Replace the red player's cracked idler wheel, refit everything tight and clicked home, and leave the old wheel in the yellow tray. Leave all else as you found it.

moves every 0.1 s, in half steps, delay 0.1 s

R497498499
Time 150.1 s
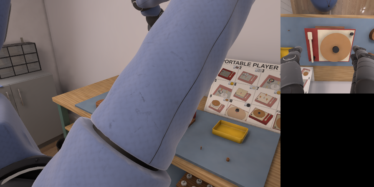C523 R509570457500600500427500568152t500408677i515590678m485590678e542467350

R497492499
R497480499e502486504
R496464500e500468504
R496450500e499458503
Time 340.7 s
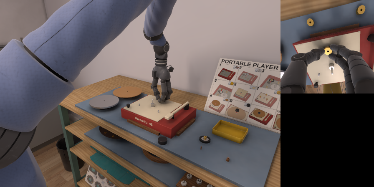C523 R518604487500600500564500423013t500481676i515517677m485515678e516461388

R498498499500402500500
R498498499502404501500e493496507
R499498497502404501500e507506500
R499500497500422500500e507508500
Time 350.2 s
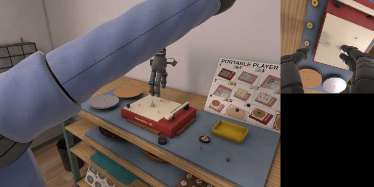C523 R515592487500600500450500414091t500438677i515551678m485551678e537486381

R442498478500580500500t500509500i500488487m500488486
R442498478500578500500t500509500i500488484m500488485e502500497
R444498476499576502500t500510495i500489489m500489490e494486498
R442496478499578502500t500512490i500490494m500490495e496492499
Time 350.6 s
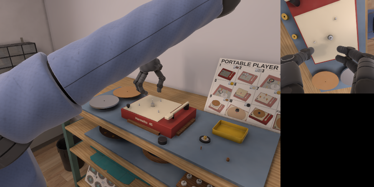C523 R503593482500600500410500456064t500449677i515535663m485534663e538488380

R442498478499578502500t500512485i500491498m500491498e504510501
R445498478499576502500t500512486i500494499m500494499e505514503
R447498479499576502500t500510491i500496500e493488500
R444502479499576502500t500508496e492484502
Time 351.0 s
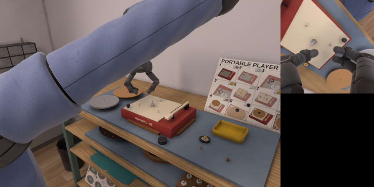C523 R492593477500600500401500513038t500465661i515525660m485525660e538487380

R441504477499578502500t500506499m500499500e498502506
R442518478499578502500t500505500e493494507
R449532480500572500500t500504500e479470510
R462538484500552500500t500503500e483478510
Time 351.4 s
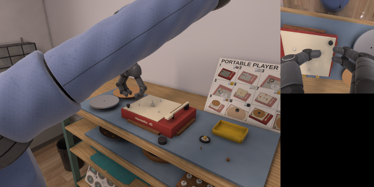C523 R480596472500600500424500565030t500472659i515524660m485524660e535484381

R478540493499526502500e499508512
R492528497499510502500
hold
hold
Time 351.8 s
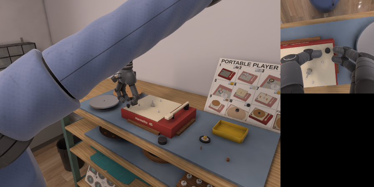C523 R476603471500600500437500578028t500474659i515524660m485524660e533482384

hold
hold
hold
R498510499
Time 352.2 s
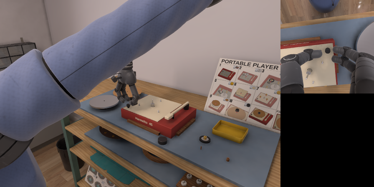C523 R476603471500600500437500578028t500474659i515524660m485524660e533482384

R498522499500498500500
R497524501
R497518501
R497516501
